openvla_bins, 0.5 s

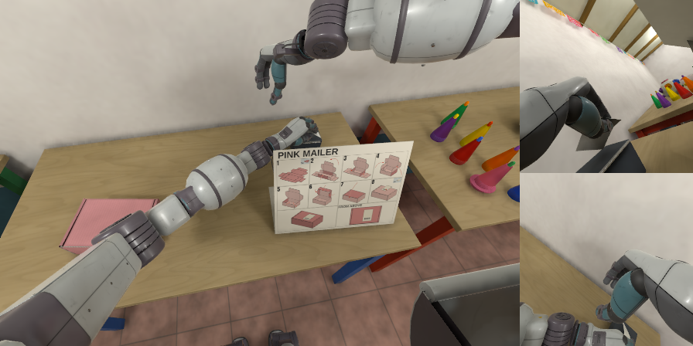R 24 -241 657, -17 55 82, -42 -79 44, 52, tips 21 22 153, 29 94 155, 6 94 154. L 202 -157 861, 70 -12 70, -41 74 53, 0, tips 21 -48 153, 25 -66 154, 8 -54 86. Base. Head -9 54. Camera 1532, 0 -58 -81

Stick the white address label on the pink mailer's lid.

128 128 128 128 128 128 112 128 128 128 128 128 128 128 128 128 124 117 112 128 128 128 0 128 128 128 128 128 128 128 128 128 128 128 128 128 128
